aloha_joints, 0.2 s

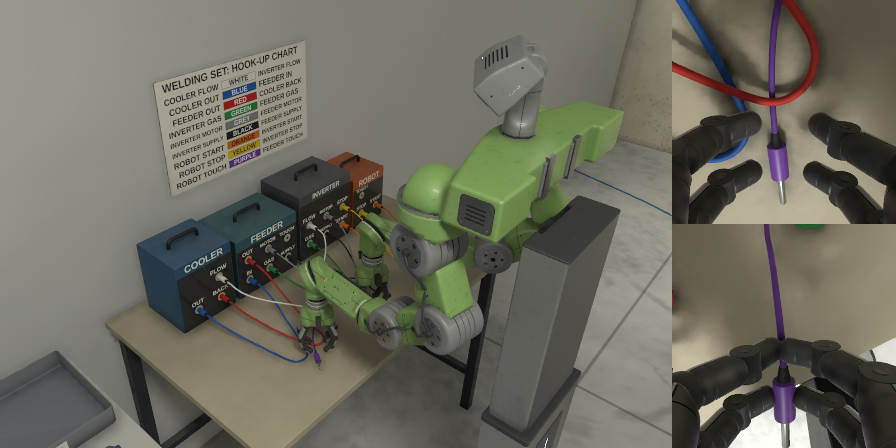R joints -30 -37 83 54 137 123 -75, 387 -24 126, 0 0 -100, -47 -88 0, 0, tips 18 -8 144, 18 5 142, -18 12 145, -18 -13 146. L joints -10 -26 68 45 34 -105 91, 451 126 39, 1 -3 -100, -67 -74 1, 29, tips 18 22 147, 18 -22 146, -18 -22 146, -18 22 146. Torso joints 845. Base. Camera -419 1025 1227, 56 -63 -53, -74 -67 1
[-0.177, -0.445, 1.190, 0.784, 0.595, -1.824, 1.590, 0.23, 0.018, 0.022, 0.147, 0.018, -0.022, 0.146, -0.018, -0.022, 0.146, -0.018, 0.022, 0.146, -0.517, -0.651, 1.444, 0.937, 2.397, 2.143, -1.305, 0.00, 0.018, -0.008, 0.144, 0.018, 0.005, 0.142, -0.018, 0.012, 0.145, -0.018, -0.013, 0.146, 0.845, 0.000, 0.000, 0.000]

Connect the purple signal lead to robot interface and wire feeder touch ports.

[-0.166, -0.429, 1.136, 0.778, 0.560, -1.749, 1.561, 0.14, 0.018, 0.015, 0.145, 0.018, -0.010, 0.143, -0.018, -0.010, 0.143, -0.018, 0.010, 0.143, -0.516, -0.651, 1.444, 0.937, 2.397, 2.142, -1.305, 0.00, 0.018, 0.015, 0.131, 0.018, -0.023, 0.124, -0.018, -0.025, 0.123, -0.018, 0.025, 0.121, 0.845, 0.000, 0.000, 0.000]
